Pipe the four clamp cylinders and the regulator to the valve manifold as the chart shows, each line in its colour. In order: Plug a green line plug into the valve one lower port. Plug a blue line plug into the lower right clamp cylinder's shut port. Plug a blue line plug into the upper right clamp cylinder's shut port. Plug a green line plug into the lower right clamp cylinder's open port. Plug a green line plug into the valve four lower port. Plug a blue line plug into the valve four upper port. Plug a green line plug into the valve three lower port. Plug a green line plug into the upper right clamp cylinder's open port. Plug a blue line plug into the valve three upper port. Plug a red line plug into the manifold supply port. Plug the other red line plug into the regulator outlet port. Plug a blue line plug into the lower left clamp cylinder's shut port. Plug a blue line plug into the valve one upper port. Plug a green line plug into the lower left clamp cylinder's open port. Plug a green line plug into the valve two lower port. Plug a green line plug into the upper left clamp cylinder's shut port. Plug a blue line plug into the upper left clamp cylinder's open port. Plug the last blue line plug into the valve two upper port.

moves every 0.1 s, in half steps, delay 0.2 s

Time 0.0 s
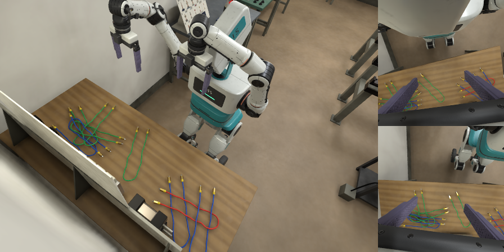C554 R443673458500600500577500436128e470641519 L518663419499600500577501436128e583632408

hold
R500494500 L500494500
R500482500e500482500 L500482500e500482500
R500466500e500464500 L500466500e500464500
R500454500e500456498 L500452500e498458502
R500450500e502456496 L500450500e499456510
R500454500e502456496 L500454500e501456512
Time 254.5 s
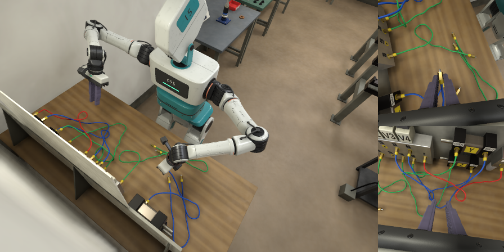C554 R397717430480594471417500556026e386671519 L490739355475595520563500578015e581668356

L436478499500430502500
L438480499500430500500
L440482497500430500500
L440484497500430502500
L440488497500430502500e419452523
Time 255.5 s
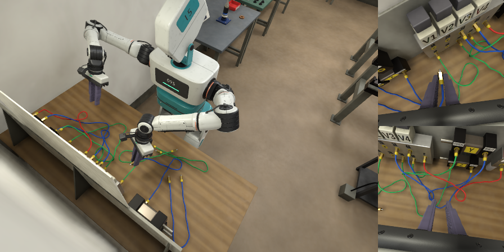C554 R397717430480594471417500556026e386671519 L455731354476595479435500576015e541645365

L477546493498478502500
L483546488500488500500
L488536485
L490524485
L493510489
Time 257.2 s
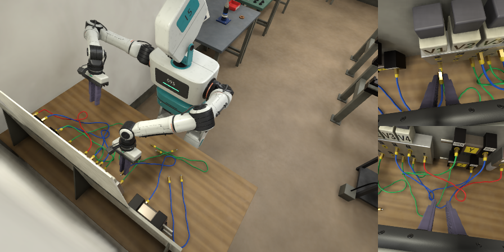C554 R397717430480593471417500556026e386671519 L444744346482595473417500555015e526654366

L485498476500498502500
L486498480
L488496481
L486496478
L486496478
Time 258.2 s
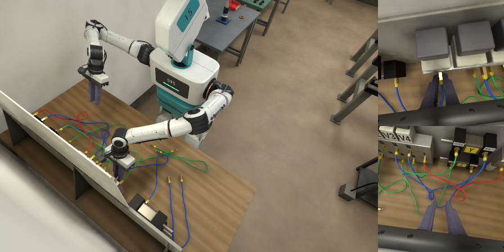C554 R397717430480593471417500556026e386671519 L439744340483595474416500554015e522659366

hold
hold
L500500500500500500511
hold
hold
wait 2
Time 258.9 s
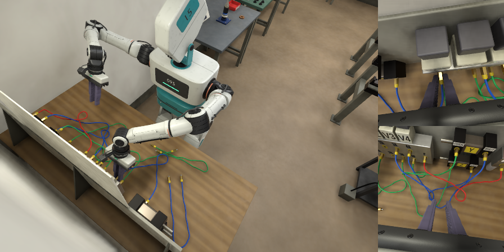C554 R397717430480594471417500556026e386671519 L439744340482595473416500554018e523658366

hold
L502496502
L507490509
L514482520e511474505
L522472533500502500500
L528466539500508500500
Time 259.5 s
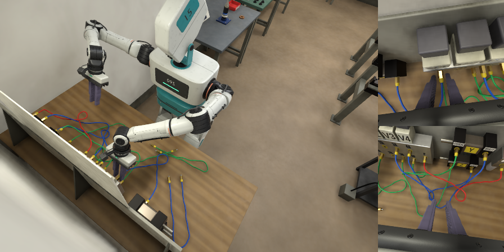C554 R397717430480594471417500556026e386671519 L440743341482595473416499554026e524657366

L531466544500516500500
L531472544500530498500
L530480540500546498500
L528490533502558498500
L527498531502566498500
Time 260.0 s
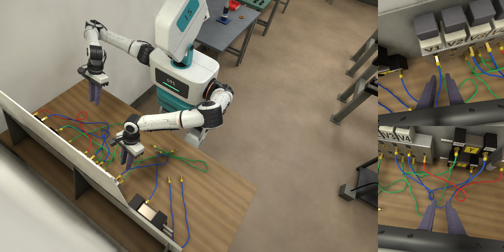C554 R397717430480594471417500556026e386671519 L449734354476594477431500572026e536647365

L527504531502568498500
L529504531502570500500
L529506529500570500500e547528479
L529510529500570500500e536530484
L531516532502570498500e530536483
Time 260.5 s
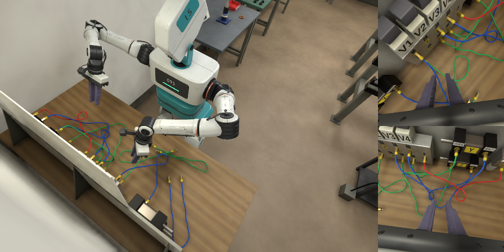C554 R397717430480593471417500556026e386671519 L457734362467594496489500599026e552654358

L533518532502572498500
L533522530500572498500
L533524530500570500500
L533522530500570500500
L535522530500570500500
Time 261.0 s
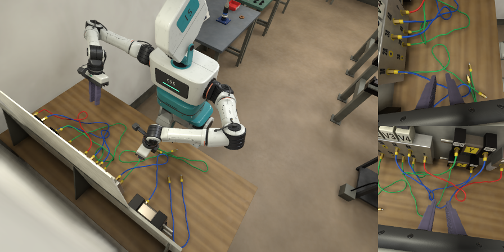C554 R397717430480593471417500556026e386671519 L465739370472595515548500588026e557662355

L535524528500570498500e491520495
L535524528500572498500
L535522528500572500500
L537522526500570500500
L537522524500570500500
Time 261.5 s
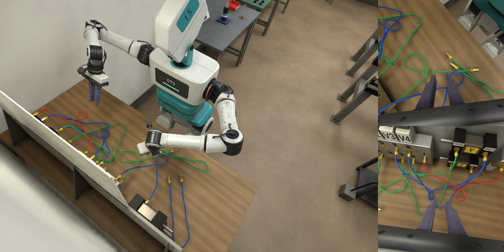C554 R397717430480593471417500556026e386671519 L475746379490595530595500532026e556671352

L535522524500570498500
L535522524500570498500e474508501
L536522522500570500500e478504501
L536522522500570500500
L536522522500570500500
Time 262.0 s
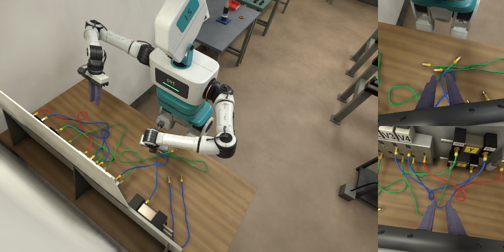C554 R397718430480594471417500556026e386671519 L485752385511595530594500466026e551675352

L534522520500570500500
L534524518500566500500
L528524515500558500500e479502504
L523524513500546498500e479502504
L513522508500530498500
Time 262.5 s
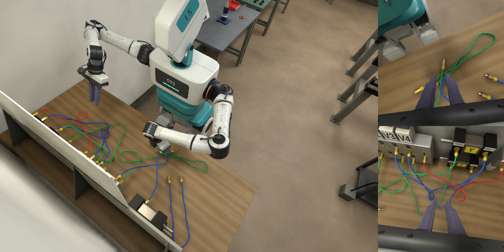C554 R397718430480594471417500556026e386671519 L495758391526595518555500417026e545678352

L507518505500516500500
L504512502
L502504500500502500500
hold
hold
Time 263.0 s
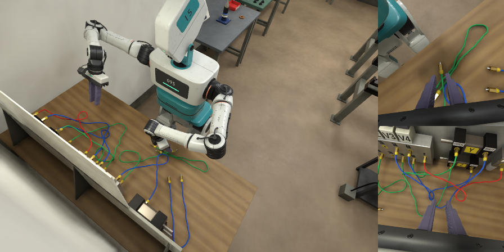C554 R397717430480593471417500556026e386671519 L497762392529595513542500409026e543679353

L506508503
L515520508500500502500
L525530511
L529536511500500502500
L521538508498500502500
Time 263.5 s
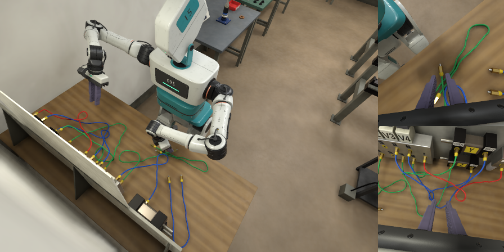C554 R397717430480594471417500556026e386671519 L500766393528595513541500409026e545681352

L510532503
L502522500
L500514500
hold
hold
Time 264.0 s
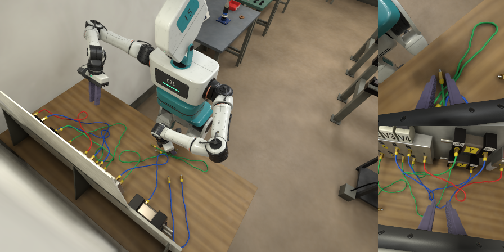C554 R397717430480594471417500556026e386671519 L503773394528595512541500409026e546685352

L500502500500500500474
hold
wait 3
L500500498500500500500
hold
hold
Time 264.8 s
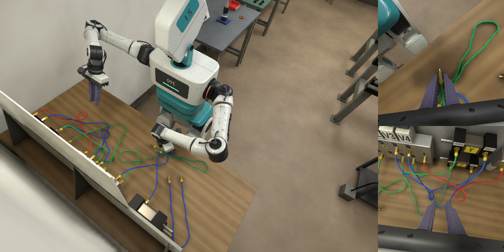C554 R397717430480594471417500556026e386671519 L503774395527595512541500409015e546685352

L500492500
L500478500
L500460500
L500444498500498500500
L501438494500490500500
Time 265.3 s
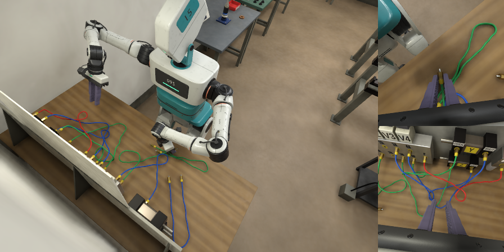C554 R397717430480594471417500556026e386671519 L503769394527595512541500409016e547683352

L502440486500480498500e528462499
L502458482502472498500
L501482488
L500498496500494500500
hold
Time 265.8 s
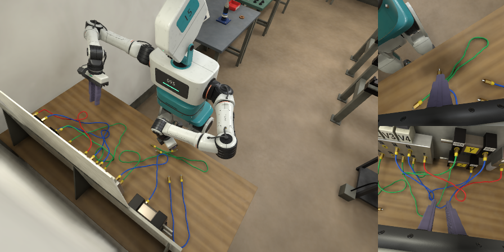C554 R397717430480593471417500556026e386671519 L503756391525595517555500416000e554676352

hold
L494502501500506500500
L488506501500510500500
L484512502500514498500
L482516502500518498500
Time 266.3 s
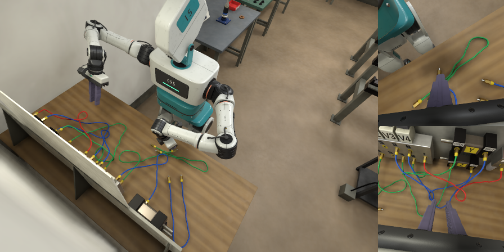C554 R397717430480593471417500556026e386671519 L502757391525595516552500415000e552676352

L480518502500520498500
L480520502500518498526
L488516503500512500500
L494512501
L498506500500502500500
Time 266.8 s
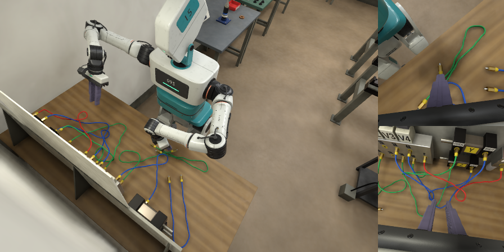C554 R397717430480594471417500556026e386671519 L497761392530595512539500408000e543679353

L500502500
hold
hold
hold
hold
L508508503500500502497
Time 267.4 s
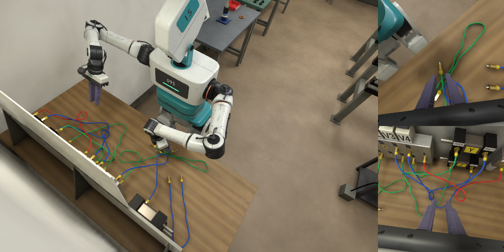C554 R397717430480594471417500556026e386671519 L497763392530595512537500407026e542680353

L515518506
L525530509
L529536509500500502500
L521536508
L510530503
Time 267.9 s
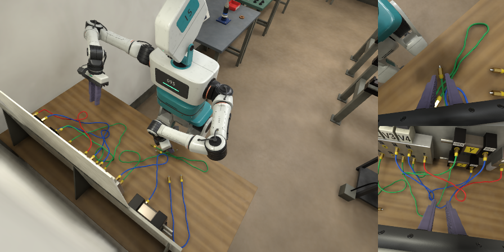C554 R397717430480594471417500556026e386671519 L501767394529595512537500407023e544682352

L502522500
L500514500
hold
hold
L500502500500500500477
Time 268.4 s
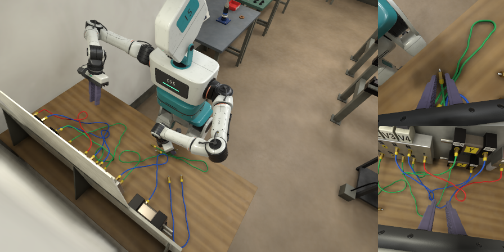C554 R397717430480593471417500556026e386671519 L503773394528595511537500407023e546685352

hold
hold
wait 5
L500492500
L500478500
L500460500e504468500
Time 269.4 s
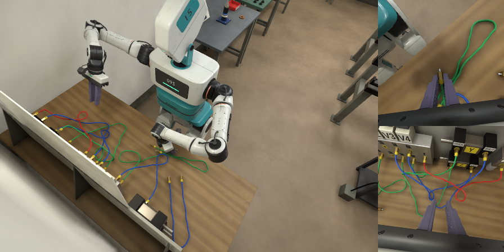C554 R397717430480594471417500556026e386671519 L503774394528595511537500407015e546685352

L500444498500496500500e510460501
L501438492500488500500e520468500
L502440486500478500500e530474499
L503452476500462500500e542476499
L502466466500450498500
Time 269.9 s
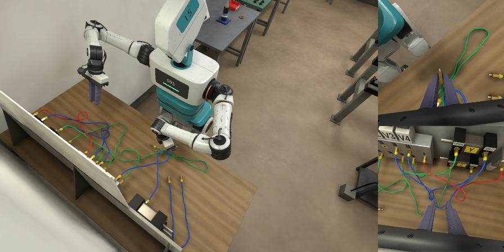C554 R397717430480593471417500556026e386671519 L503760393527596513543500410015e551677352

L501478460500438498500
L501484456500432500500
L499486454500430500500
L499486454500430500500
L499486452500430500500e557496509
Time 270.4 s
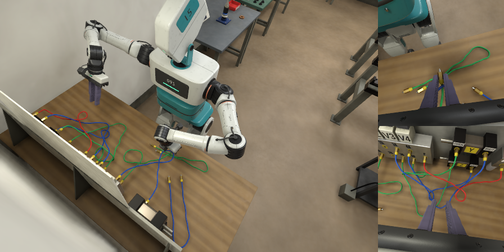C554 R397717430480593471417500556026e386671519 L503752383516595526584500446015e566675352

L498484449500430500500e555494510
L497486451500430500500e549494512
L500486450498430500500
L500486450498430500500
L498486447500430500500
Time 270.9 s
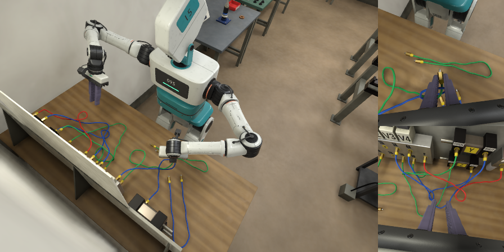C554 R397717430480593471417500556026e386671519 L503749371499595531600500504015e578675354

L498486445500430500500
L500486446500430500500
L500486446498430500500e534492516
L500486446498430502500e528490515
L502490446500430500500
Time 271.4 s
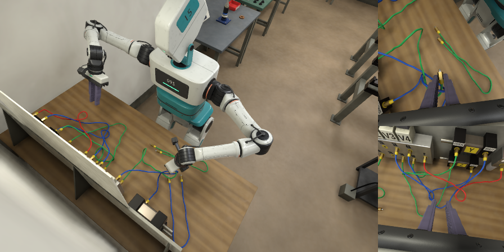C554 R397717430480594471417500556026e386671519 L503744355478595522571500571015e591675359

L502494444500428500500
L503496442498428500500
L504500444498430500500
L506504444500430502500
L507508442500428502500e500490502
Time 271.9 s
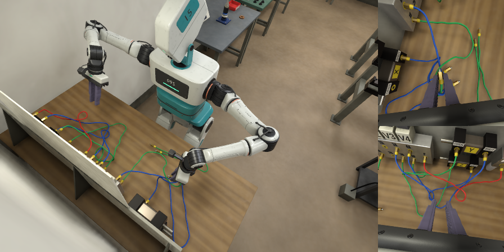C554 R397717430480593471417500556026e386671519 L503742341469595505517500598015e595674361

L507512442498428500500e490488497
L506512444498430500500e483496492
L508516447500432500500e483494492
L510520447498434500500
L507530457498446500500
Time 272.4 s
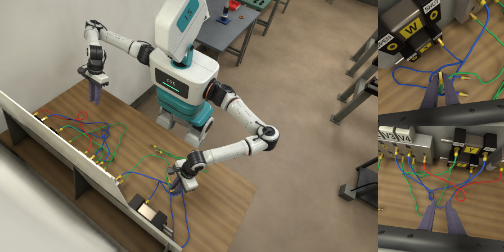C554 R397717430480593471417500556026e386671519 L505745324473595483446500584015e593673360

L504544466500460500500
L499550474498476500500
L494550479498488500500
L492538483
L490524485
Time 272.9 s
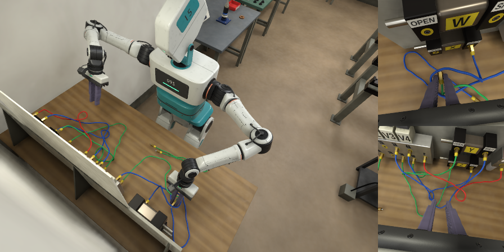C554 R397717430480594471417500556026e386671519 L506756314482595473418501558015e586675357

L491512489
L495504491
L496500496
hold
hold
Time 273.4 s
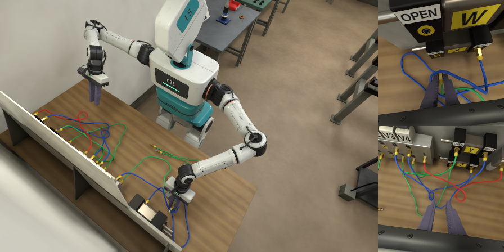C554 R397717430480593471417500556026e386671519 L504760310482594473418501557015e583676355

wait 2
L502500500502500500500
L498500496
L493500487500498500500
L487500476500496500500
L483500470
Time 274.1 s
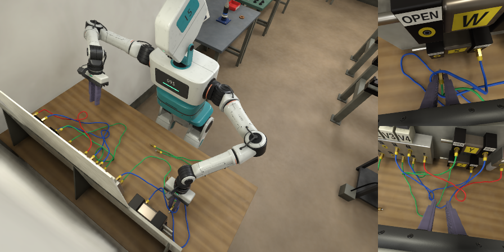C554 R397717430480593471417500556026e386671519 L504760310482595473418500557015e582676355

L481500470502498498500
L483500474e472496495
L486498478e474494495
L486496478
L486494478498500502500
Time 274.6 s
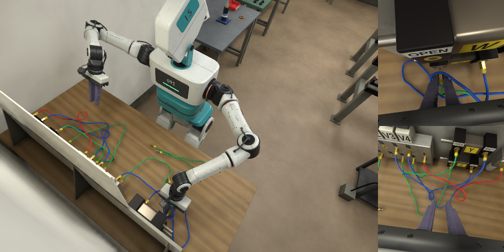C554 R397718430480594471417500556026e386671519 L499761303483595474416500555015e574676353

L486494478
L488494479
hold
L495496489
L498498496
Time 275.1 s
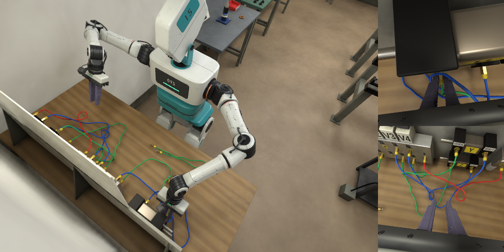C554 R397717430480593471417500556026e386671519 L498761301484596476416499555015e572676352

L500500498
hold
L500498498
hold
hold
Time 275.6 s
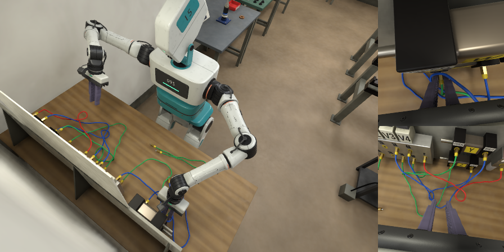C554 R397717430480594471417500556026e386671519 L498761301482595474416499555015e573676353

L500498498498500500510
L500498500498500500508
hold
hold
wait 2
L502498500
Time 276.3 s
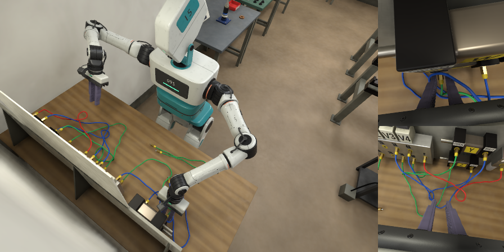C554 R397717430480593471417500556026e386671519 L498760301483595474416500555022e573676353

L504492502
L504482504
L505472507
L507464509
L509460513
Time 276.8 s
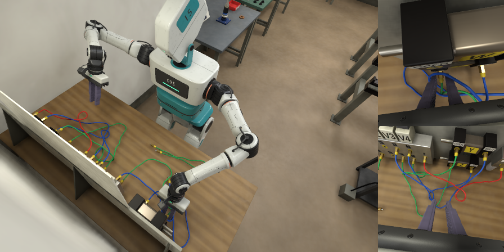C554 R397717430480594471417500556026e386671519 L498757302482595473416500555022e574675353

L512454515
L516448522
L515450524
L512460517
L507476511
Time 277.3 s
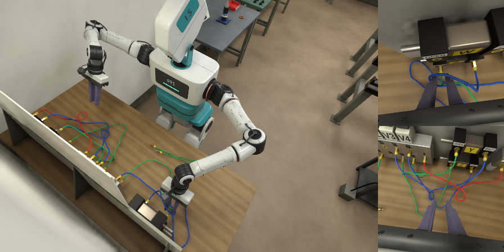C554 R397717430480594471417500556026e386671519 L502744307482595473417500555022e582670356

L504490504
hold
hold
hold
L501500510502500500490
L505500523502500500490
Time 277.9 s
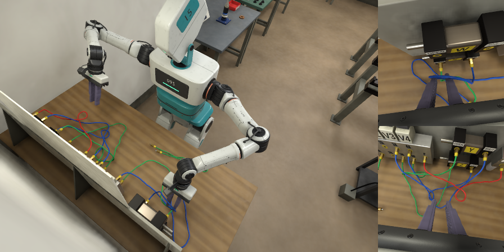C554 R397717430480594471417500556026e386671519 L503740308483595474417500555023e583669357

L510500539502500498490e517492508
L512502556e519488510
L511504564502500498504e519498508
L511504564504502496500e521500508
L509504563
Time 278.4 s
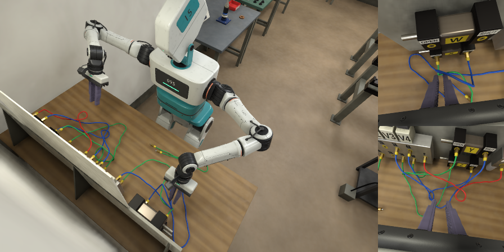C554 R397717430480594471417500556026e386671519 L505741319483595475417500555016e588668359

L503504565504500496500
L495502564506500497500
L489500563506500497500
L487500565504500496500
L487500565504500496500
